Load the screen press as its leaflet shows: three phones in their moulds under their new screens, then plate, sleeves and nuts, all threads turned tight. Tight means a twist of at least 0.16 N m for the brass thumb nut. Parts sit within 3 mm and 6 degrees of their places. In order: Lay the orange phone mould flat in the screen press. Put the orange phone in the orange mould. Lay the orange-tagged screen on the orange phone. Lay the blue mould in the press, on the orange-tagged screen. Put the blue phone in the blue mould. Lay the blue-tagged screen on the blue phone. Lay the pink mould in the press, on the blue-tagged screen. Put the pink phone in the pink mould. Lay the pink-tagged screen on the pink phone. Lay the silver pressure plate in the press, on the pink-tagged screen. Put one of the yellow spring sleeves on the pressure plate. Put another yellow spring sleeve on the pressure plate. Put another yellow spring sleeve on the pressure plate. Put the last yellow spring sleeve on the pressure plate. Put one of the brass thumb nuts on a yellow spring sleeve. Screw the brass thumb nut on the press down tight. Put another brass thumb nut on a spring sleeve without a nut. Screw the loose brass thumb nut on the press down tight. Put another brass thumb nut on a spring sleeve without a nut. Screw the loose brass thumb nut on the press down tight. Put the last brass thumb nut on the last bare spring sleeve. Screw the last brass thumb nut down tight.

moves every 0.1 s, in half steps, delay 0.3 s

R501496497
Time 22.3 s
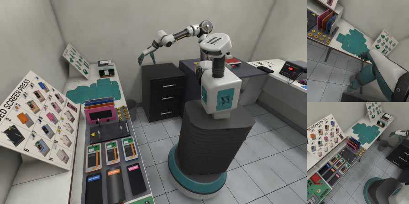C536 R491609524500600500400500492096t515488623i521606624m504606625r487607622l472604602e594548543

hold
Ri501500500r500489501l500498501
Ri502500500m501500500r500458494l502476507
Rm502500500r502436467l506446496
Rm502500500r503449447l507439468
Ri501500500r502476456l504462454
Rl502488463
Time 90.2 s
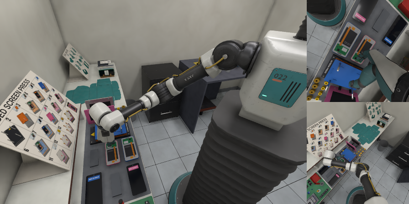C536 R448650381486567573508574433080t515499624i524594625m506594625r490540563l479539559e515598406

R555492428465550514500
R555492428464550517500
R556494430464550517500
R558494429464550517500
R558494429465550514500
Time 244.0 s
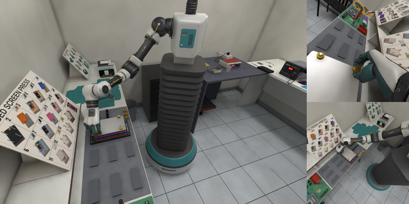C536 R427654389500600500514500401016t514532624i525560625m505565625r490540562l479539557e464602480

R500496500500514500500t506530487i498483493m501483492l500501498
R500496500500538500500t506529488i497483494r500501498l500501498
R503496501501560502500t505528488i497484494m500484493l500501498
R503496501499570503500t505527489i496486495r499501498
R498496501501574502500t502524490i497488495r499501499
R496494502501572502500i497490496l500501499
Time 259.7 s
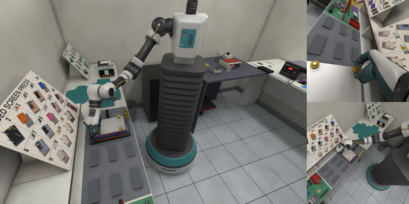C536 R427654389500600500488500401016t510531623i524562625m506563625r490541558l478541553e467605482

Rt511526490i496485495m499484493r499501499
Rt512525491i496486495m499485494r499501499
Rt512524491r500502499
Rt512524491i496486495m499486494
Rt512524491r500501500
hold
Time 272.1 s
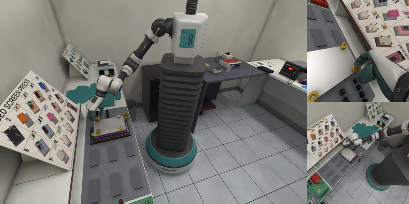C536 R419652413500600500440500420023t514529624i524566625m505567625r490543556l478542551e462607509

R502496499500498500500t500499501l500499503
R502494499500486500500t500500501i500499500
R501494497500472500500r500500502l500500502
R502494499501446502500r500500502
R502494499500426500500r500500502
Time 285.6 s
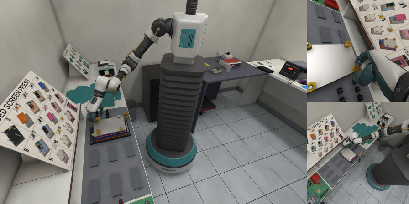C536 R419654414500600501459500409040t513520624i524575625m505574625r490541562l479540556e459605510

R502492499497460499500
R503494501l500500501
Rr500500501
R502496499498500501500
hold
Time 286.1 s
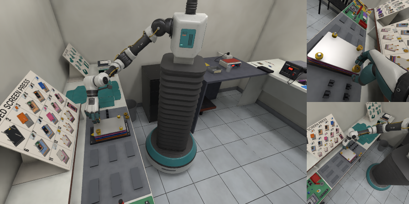C536 R419654413500600500513500401038t514520624i524574625m506573625r490540565l478540558e450596508

Rl501499501
Rt500504500i500497500m500496500
R503496501t500511500i500489500m500489500
Rm500488500
Rt500510500i500489500m500490500
Rt501504499i500500499m500498499r500500499l500500499
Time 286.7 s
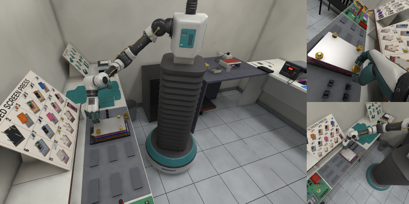C536 R419654413500600500514500401037t515521624i524573625m506573625r490540566l479539560e450596508

Rt502518493i499494497m500492495r500500497l500500498
Rt504531486i498488495m499486492l501500497
Rt504533485i497485495m499483492r500500497
Rt504533485i497483494m499481492r500500497l501501497
Rt503527489i497485495m500484493r500500497
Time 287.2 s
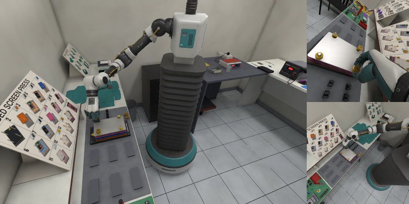C536 R419653413500600500514500401020t515530624i524564625m506565625r490540565l479539559e450596508

R504496498500502500500t502522492i498488497m500487495r500500497l500500498
R502496499500516500500r500500497l500500498
R503496501500534500500l500500498
R503496501500546500500t503528489i498487496m500486494r500501497l500501498
R500496500500546500500t506531486i498485494m500483492l500501498
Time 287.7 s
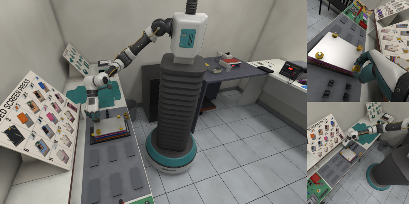C536 R419654413500600500513500401017t515531623i523563625m506564625r491540561l479540555e450596508

R500496500501532502500t508534484i497484494m500481491r499501498
Rt510534484m499481491r499501499l500501499
Rt511534484
Rt512534484r500502499l500501499
hold
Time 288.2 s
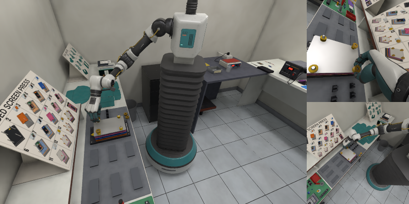C536 R419653413500600499483500402016t510532623i525562624m507564625r490541557l479540552e453599511

R498496501500504500500
R498496501500512500500
R501496502500514500500
R503496501500510500500t512533484m499484492
hold
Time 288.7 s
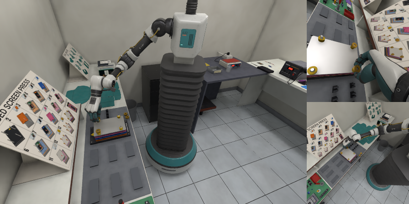C536 R419653413500600499480499402016t510532623i524563625m506563625r490543556l478542551e454600511

hold
R503496501501496502500t511526490i498487495m499487494
R503496501503490501500t504511497i499495498m500495498
R503496501502488499500t500499500i500501500m500501500
R503496501500488500500t500497500i500503500m501503500
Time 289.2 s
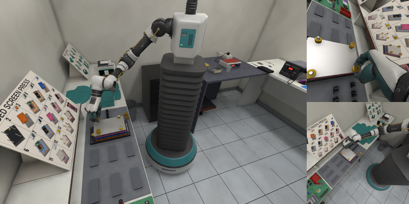C536 R419653413500600499474499403016t511532623i524563625m506563625r490543556l478542551e455601512

R503494501500486500500t500495500i500504500m500504500
R505490502500488500500t502489500i500510500m500510500r500499502l500499501
R518472509500498500500t503491501m500510500r500498506l500498505
R536460525500510500500t503494501i500504500m500505500r500499505l500498504
R563468555500524500500r500499503l501499506
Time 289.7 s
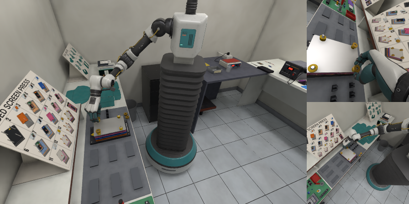C536 R419653414500600500485500401024t511528623i524567625m506567625r490543556l478542551e453599511

R587486579500534500500t501500500r500498503
R604512591500540500500r500498504l501500504
R605532593500542500500r500499503l500500502
R598556587499542498500t501500500r500500502
R586572577499538498500r500501501
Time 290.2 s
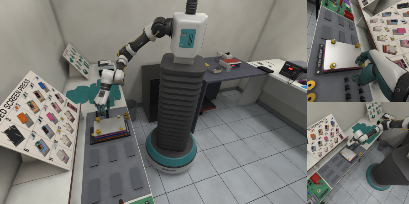C536 R432648425499600500470500405038t514520624i524573625m506574625r490540563l479539558e450593526

R567568559502528499500r500501501
R547552540503520501500
R524528520
R510514507502504499500
hold
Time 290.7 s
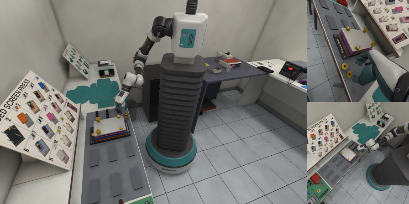C536 R453662444500600499442499418038t515520624i524573625m506573625r490540565l478539559e475607543

R501498497
hold
hold
hold
R502498495
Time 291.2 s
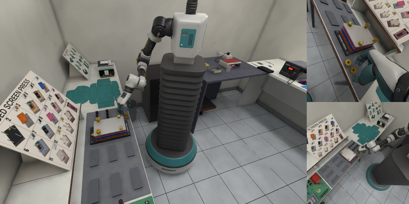C536 R455665446500600500440500420038t515520624i524573625m506573625r490540566l478539559e482610545

hold
hold
hold
R501512502
R499522503
R501526502
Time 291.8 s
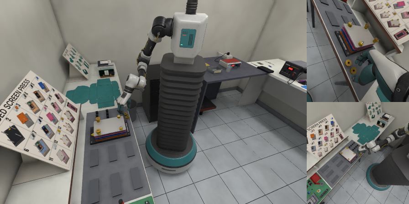C536 R455665446500600500440500420038t515520624i524573625m506573625r490540566l478539559e483610544

R502520499
R502518499
R501514497
R501508497
hold
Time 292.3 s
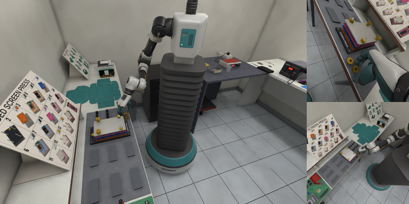C536 R455670446500600500440500420038t515520624i524573625m506573625r490540566l478539559e485611544

hold
Rt500511500i500490500m500489500
R502500499500500500500
Rt500512500i500489500m500488500
Rt501504499i499500500m500500499
Rt501512497i499497499m500496498r500500498l500500499
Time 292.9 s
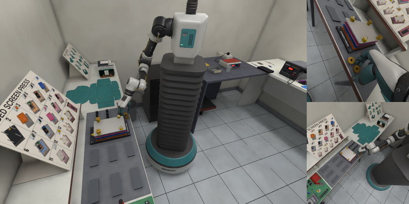C536 R455671446500600500440500420030t515523625i524568625m506568625r490540566l478539559e486612543

Rt502520493i498493497m500493496r500500497l501500497
R501498497t502521493i499491497m500491496
R501492497i499490497m500490496r500500497
R501476497t501515496i499492498m500491497r500500497l501500498
R501454497t501512497i499494498m500493497l500500498
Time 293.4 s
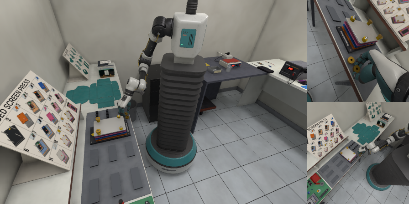C536 R455672446500600500440500420019t515530624i523563625m506564625r490540563l479539557e486612544

R503426497r500500497l500500498
R503398497m499493498l500500498
R503396474500490500500i499495499r500501497l500501498
R505420438500472500500t501514496i499494499l500501498
R506452403500456500500t501516495i499493498m500492496
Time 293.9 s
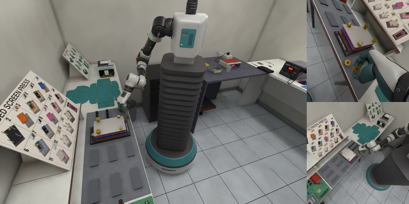C536 R455661446500600500440500420019t515529624i524562624m506563624r491540560l479539554e481609545

R506476380500446500500t501518494i499492497m500490496r499501499l500501499
R509492372500442500500t501519494i498491497l500501499
R508496371500440500500r499501499
R507496378500442500500r500501499l500501499
R506494389500448500500
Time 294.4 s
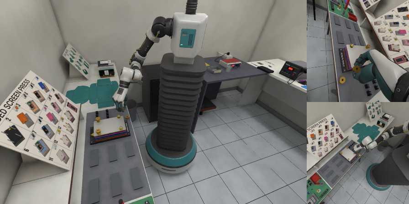C536 R455647427500600500467500406018t515529624i524562625m506563625r490541557l478541552e470608532

R505500412498458501500
R504506443498472501500
R503508472498486501500
R502504490
Rt501512497i500495499m500493497r500501500
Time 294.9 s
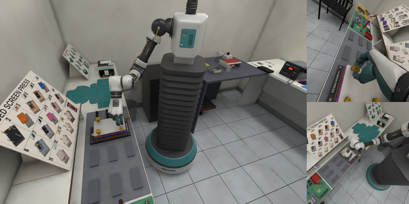C536 R457647400500600500510500400018t515529624i523562625m506563625r490542556l478542551e474614500

hold
hold
R503496501i499495498
hold
R502496504
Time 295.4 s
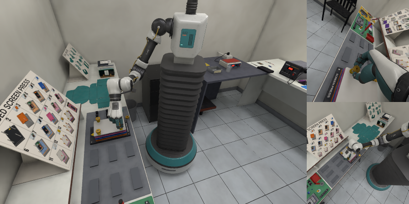C536 R457649398500600500514500401019t514529624i524562625m506563625r490543556l478542551e475614496

hold
R502496504
hold
hold
hold
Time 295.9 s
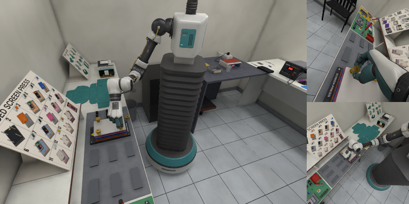C536 R457649398500600500513499401019t514529624i524562625m506563625r490543556l478542551e475614496

R502502499
R502506499
R502510499
R502510499
hold
hold
